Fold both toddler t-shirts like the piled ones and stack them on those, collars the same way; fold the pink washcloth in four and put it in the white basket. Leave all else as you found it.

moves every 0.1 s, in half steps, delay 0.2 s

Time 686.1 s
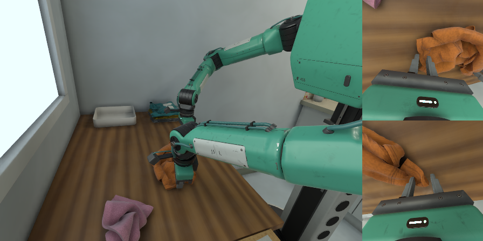C524 R511610432501600495475505597042e549520512 L506612361497597524487476596015e564522281

hold
L503498497500500500495
hold
hold
hold
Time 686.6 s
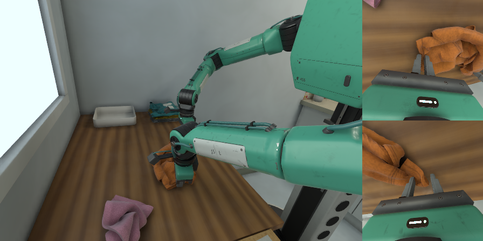C524 R511610432501600495475505597042e549520512 L506612360497597524487476596010e564522281

L503498500500500500495
L503498500500500500495
hold
L501498499
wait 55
R501502499
R501504499
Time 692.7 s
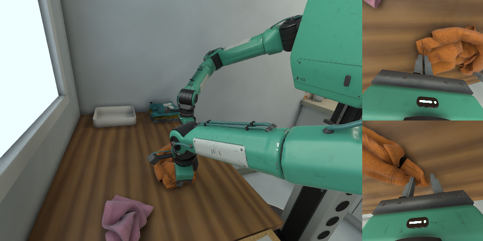C524 R511610432501600495475505597042e549520512 L506612360497597524487476596004e564522281

R501504499
R503504500
R503504500
hold
R503502500501500499494
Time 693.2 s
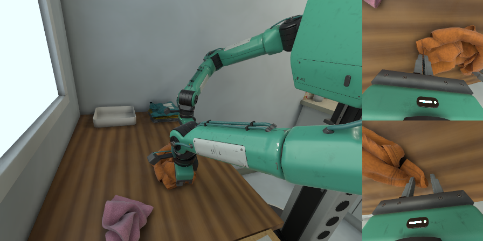C524 R510611432501600494475506597042e549521512 L506612360497597524487476596004e564522281

hold
R503504500
hold
R501504501500500500494
hold
R503504503
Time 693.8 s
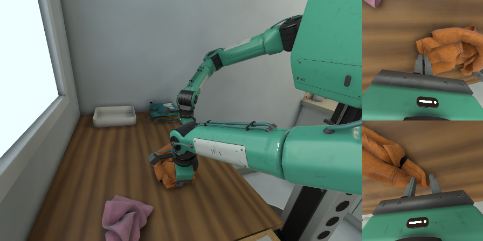C524 R511611432501600494475506597030e549521512 L506612360497597524487476596004e564522281

hold
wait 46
R503506503503500500492
hold
R503504503
hold
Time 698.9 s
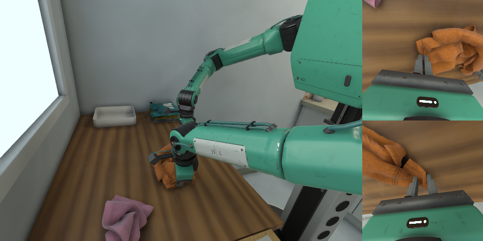C524 R511611432501600494475506597023e549521512 L506612360497597524487476596004e564522281

R503504503503500500494
hold
R503504503503502500494
hold
R501506504500500500495
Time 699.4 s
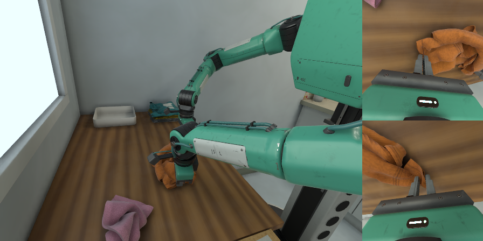C524 R511611432501600494476506597012e549521512 L506612360497597524487476596004e564522281

hold
R503504503
R503504503
hold
hold
hold
hold
hold
hold
hold
hold
hold
R503506503
hold
R503504503
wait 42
R503500503 L501494501
R503494503 L501488501
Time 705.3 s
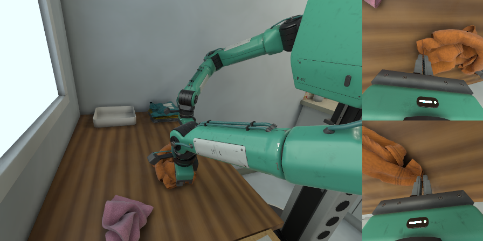C524 R511611432501600494475506597006e549521512 L506612360497597524487476596004e564522281

R503488503 L501482499e496488499
R503480500501500499495 L501478499e494484497
R500474500499500499500 L501472499500498503500
R496468501497500500500 L503470500
R489462508497500503500 L503462500500496503500
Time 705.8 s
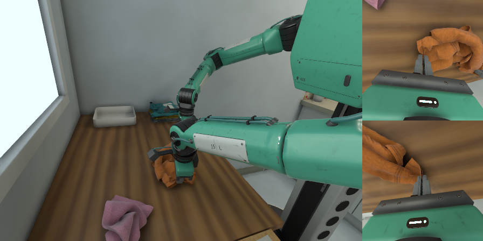C524 R511608432502600494475506597003e549519513 L506607360497597524487476596004e563519280

R482454515496498504500 L504456501499494504500
R474448522494498503500 L506448500499494504500
R466444528494500503500 L506442500500494503500
R460438534494500503500 L504438501500494503500e496466487
R457434536494498503500 L506434503499494504500
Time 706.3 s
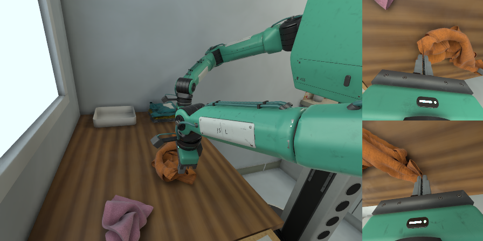C524 R504596437499599490474510596003e551513518 L506595361492597523483476596004e563514276

R452428536494498503500 L506428503499494504500
R452428536496500501500 L506428503500494503500
R452426531494500503500 L504428501500492503500
R456430524494498503500e499472507 L503430500499492504500
R460432517494498503500e494472503 L503430500500494506500
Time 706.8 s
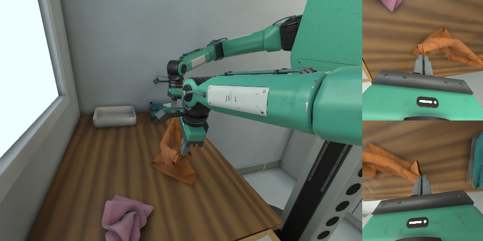C524 R491576447497599484473515595003e554505524 L507576362487597521477476594004e563505272

R463432511496500504500 L500432500500496506500
R467434507496500504500 L497436500499496504500e494466497
R469434505494500506500 L496436501499496504500e491466503
R469436505494500506500 L493438501499496507500e494466500
R470438504496500504500 L492438500499496507500
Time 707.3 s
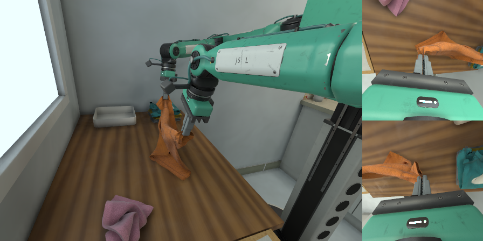C524 R482561450494598479472518594003e553499525 L506560362482596520475476594004e562495271

R469438503496498504500 L489438500500496506500
R470440501497498506500 L486440500500494506500
R472440500497500506500 L486444500
R475442500496500504500 L484444501499496504500
R475444500496500504500 L483446500500496506500
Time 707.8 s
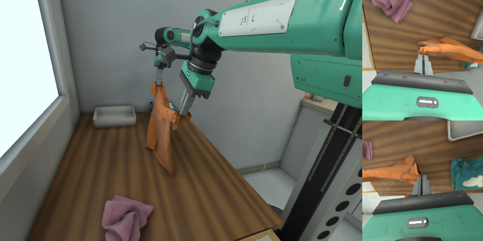C524 R473545451490597476470520593003e551495524 L502545363477595518472475593004e561488271

R475446497496500504500e485482487 L482448498499496507500e493470507
R476448496496500504500e486486489 L483450497500496506500e494470508
R476450496496500504500e482484484 L484452498499496504500
R482456496496500504500 L484456498499496504500
R483456494 L483456500
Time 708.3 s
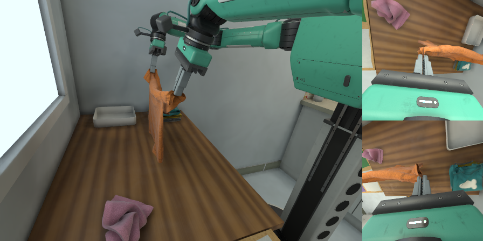C524 R466532451487595472470523592003e548491521 L497532363472595517470475592004e559480273

R483460494499500504500 L484464498499498504500
R484462493499498504500 L484464498500498506500
R487466493497498503500 L486468497500496506500
R489470494497500503500 L490472499
L494482500
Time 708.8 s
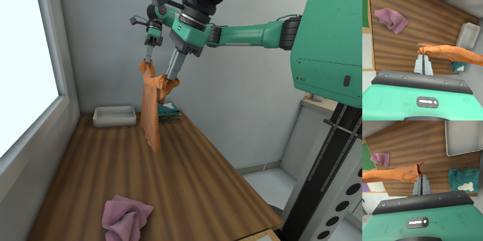C524 R461521450484594469468525591003e545488519 L492521363467593515468474591004e558475275

R500492497
hold
hold
hold
R504498499
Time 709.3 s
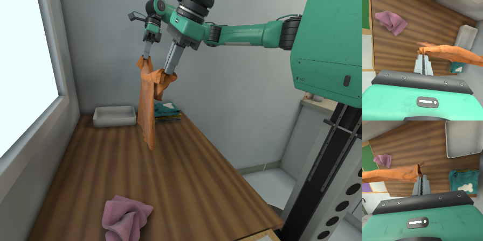C524 R460520450484594469468525591003e545488518 L491520363467593515468474591004e558474275

L503498497
R506498500
hold
hold
hold
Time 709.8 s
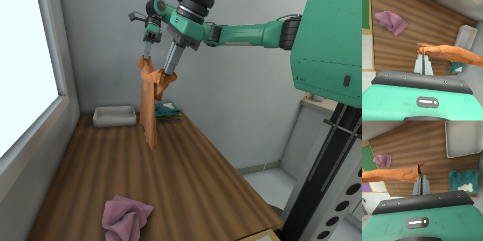C524 R461520450484594469468525591003e545488518 L491520363467593515468474591004e558475275

R503498497 L503498497
hold
hold
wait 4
R486496491499500501500 L486498491500498503500
R466498486499502504500 L468498484499498504500
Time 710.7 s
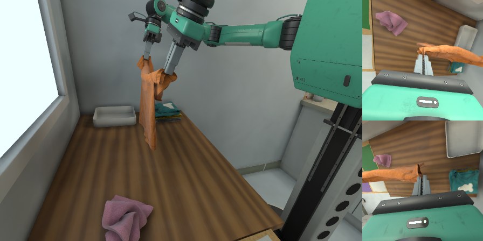C524 R461520450484594469468525591003e545488518 L491520363467593515468474591004e558475275

R453498481499502507500 L455500480499498507500
R451500481497502508500 L452502480497498508500
R452500480496502510500 L452502480497498508500
R452500480496502510500 L452500480497498508500e491502514
R451500481497502511500 L452502477497496508500e493500513
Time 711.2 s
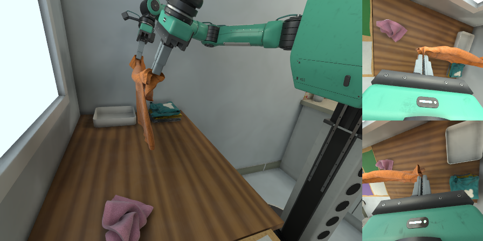C524 R450520446479592467468525591003e539489511 L481521359462592513468474591004e557476277

R449502480499504510500 L451502478497496511500e493502513
R449504480497504511500 L451506478497498511500
R451504481496502510500 L451506478497498511500
R453506481496502510500e479504462 L453508478497496511500
R455506483496504513500e479502465 L455508480497496511500
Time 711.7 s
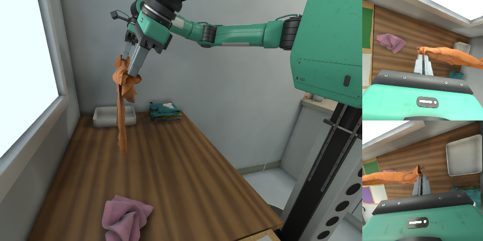C524 R436522441470589465468525591003e533490502 L467522354455589509468474591004e555476280

R459506484496504513500 L459510481496496513500
R463510486496504513500 L463510483496496513500
R468510487496504513500 L470512484496496513500
R473512487496502513500 L475514486496496513500
R480514491497502511500 L480518489496496510500
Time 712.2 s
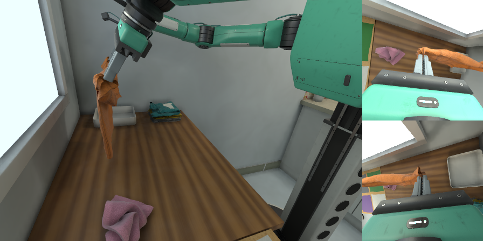C524 R424525437461584463468526591003e530492496 L455525349446584505468474591004e554479283

R486518494497502508500 L486520491499498507500
R490526496 L492528494
R493538496 L493540493e494518508
R496546496e494522480 L496548493
R497550497e493516482 L497550494
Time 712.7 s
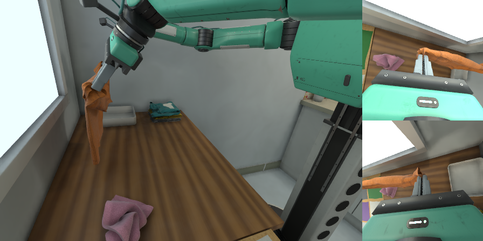C524 R419531436455580461468526591003e529497494 L450532347441580502468474591004e553483284

R501546499500500500500 L501548499
R507548501501500496500 L506548500500500497500
R513546504503498492500 L514546500501502493500
R521544504504496490500 L523544503504504490500
R532546507504496490500 L531546506506504489500
